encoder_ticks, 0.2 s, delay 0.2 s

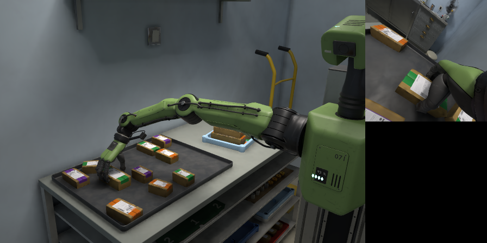R joints -53 93 33 60 89, 291 -739 797, 0 0 -100, 100 7 0, 62, tips 15 4 125, 21 80 126, 4 82 125, -13 82 121. Torso joints 559. Base. Camera 904 241 1438, -67 -66 -34, -70 71 2
1447,3102,2423,2727,3066,62,15,4,125,21,80,126,4,82,125,-13,82,121,559,0,0,2048

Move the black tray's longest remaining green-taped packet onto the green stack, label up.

1447,3102,2423,2727,3066,43,16,22,124,21,72,125,4,76,125,-13,80,121,559,0,0,2048
